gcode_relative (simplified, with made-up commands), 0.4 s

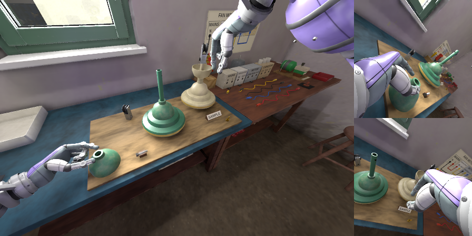R 536 -243 294, 0 0 -100, 100 0 0, 9, tips 15 30 124, 15 64 125, 6 44 74, -10 40 66. L 472 189 80, 0 -98 -20, -100 0 0, 19, tips 15 -23 124, 15 -71 125, 6 -43 74, -10 -40 66. Base. Camera 201 -22 422, 72 -20 -67, -26 -97 0

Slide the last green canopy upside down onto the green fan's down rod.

T1 G91 G1 X0.0 Y0.0 Z0.0 A0.0 B0.0 C0.0 S9.8
T2 G91 G1 X0.0 Y-9.7 Z-4.9 A0.0 B0.0 C0.0 S21.4
